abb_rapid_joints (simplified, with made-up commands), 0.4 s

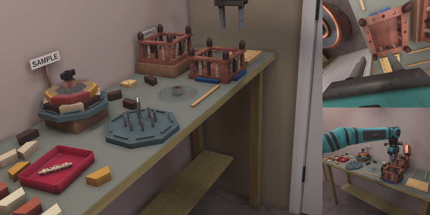R joints 3 7 82 -4 90 74, 733 -49 1050, 1 -6 -100, 98 22 0, 60. Camera -127 950 1324, 73 -55 -41, -63 -77 -9
MoveAbsJ [3.0,7.2,82.1,-3.5,89.6,74.4], v10, fine, tool0;
g_MoveTo 60.4;

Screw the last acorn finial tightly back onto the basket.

MoveAbsJ [4.2,1.7,87.2,0.2,91.0,50.3], v200, fine, tool0;
